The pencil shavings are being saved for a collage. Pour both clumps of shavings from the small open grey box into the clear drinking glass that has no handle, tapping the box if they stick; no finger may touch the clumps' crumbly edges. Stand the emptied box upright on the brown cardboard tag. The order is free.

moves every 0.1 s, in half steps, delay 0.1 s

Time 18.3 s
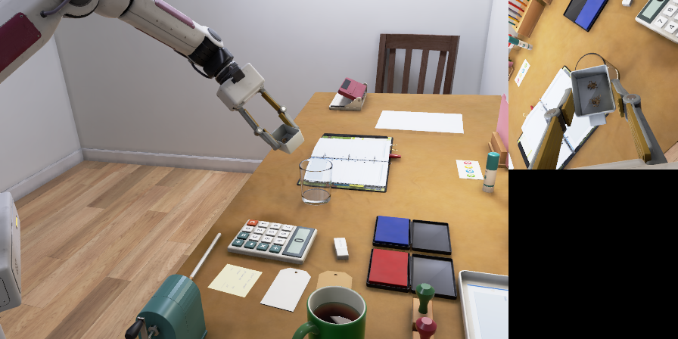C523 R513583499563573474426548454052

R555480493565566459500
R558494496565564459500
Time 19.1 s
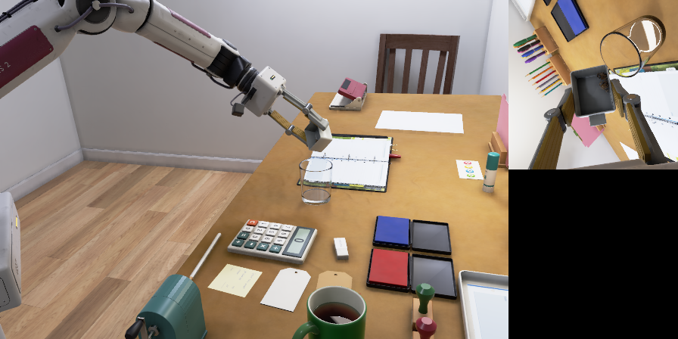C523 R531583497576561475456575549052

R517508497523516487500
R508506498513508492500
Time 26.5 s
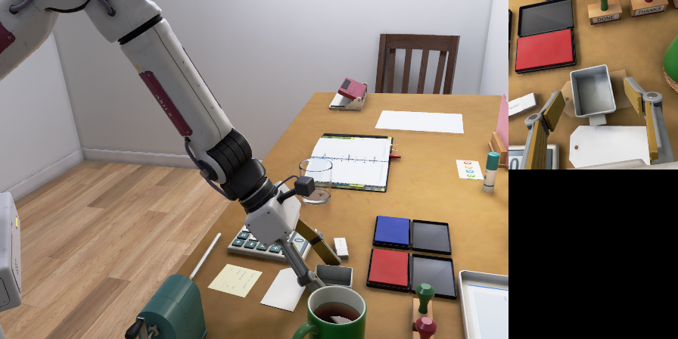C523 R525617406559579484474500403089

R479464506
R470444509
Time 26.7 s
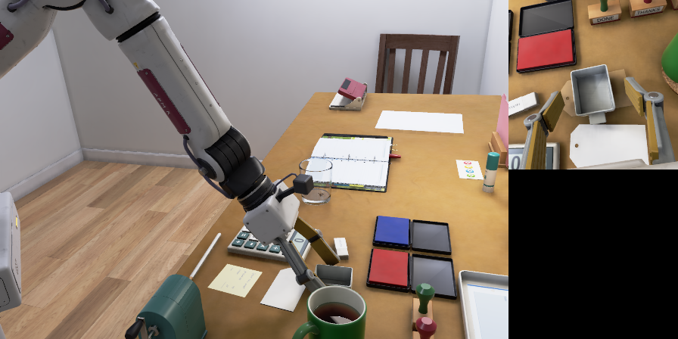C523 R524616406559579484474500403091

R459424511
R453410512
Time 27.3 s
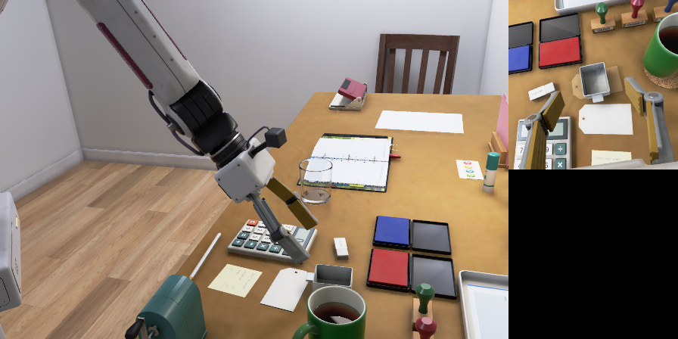C523 R514596409559579485474500403091

R486476503
hold
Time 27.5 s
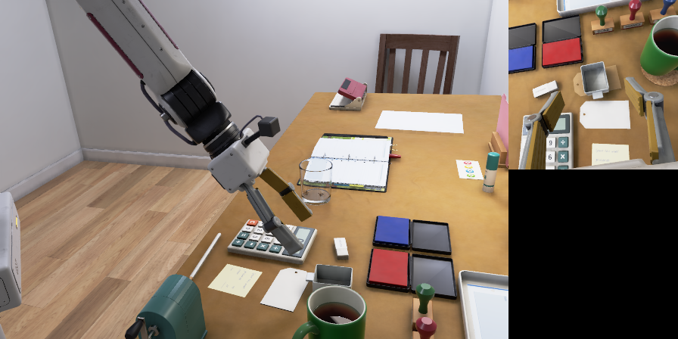C523 R512593409559579485474500403091

hold
hold
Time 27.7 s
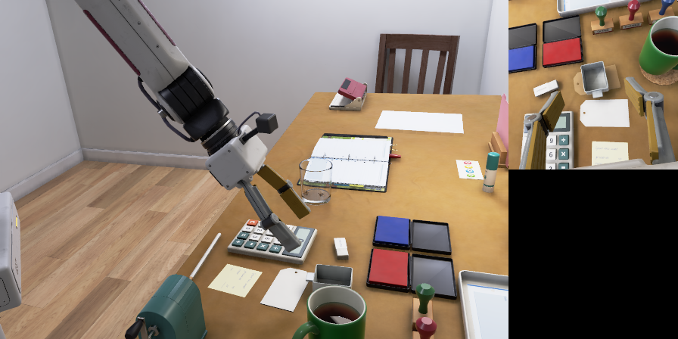C523 R511592409559579484474500403091

hold
hold
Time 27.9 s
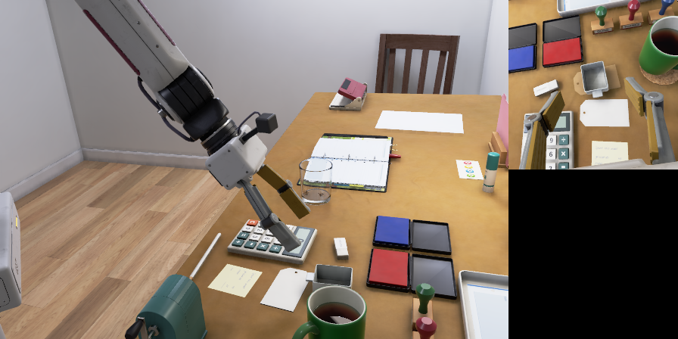C523 R511592409559579484474500403091

hold
hold
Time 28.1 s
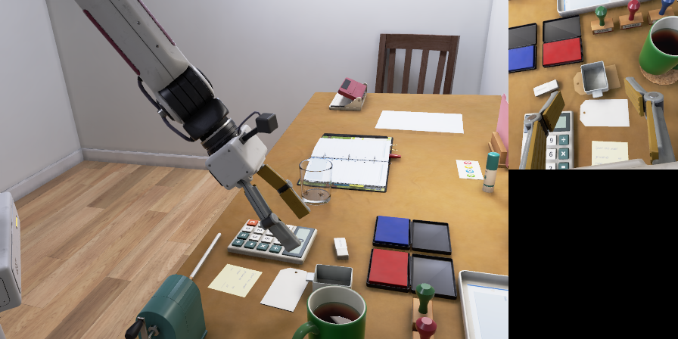C523 R511592409559579484474500403091

hold
hold
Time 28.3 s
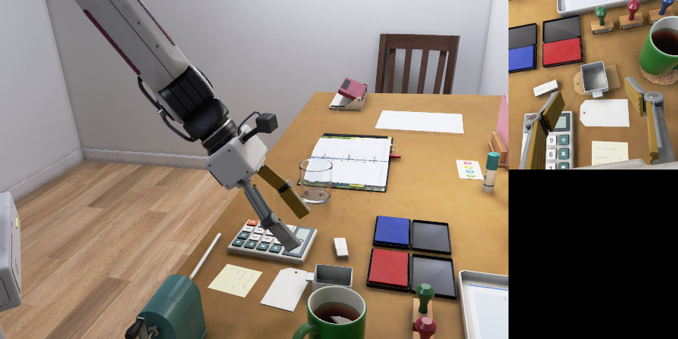C523 R511592409559579484474500403091

hold
hold
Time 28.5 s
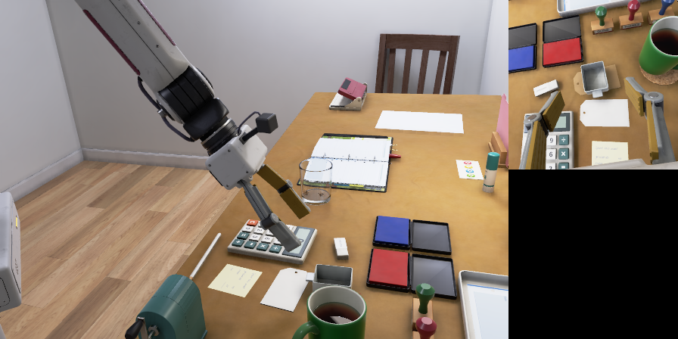C523 R511592409559579484474500403091

done
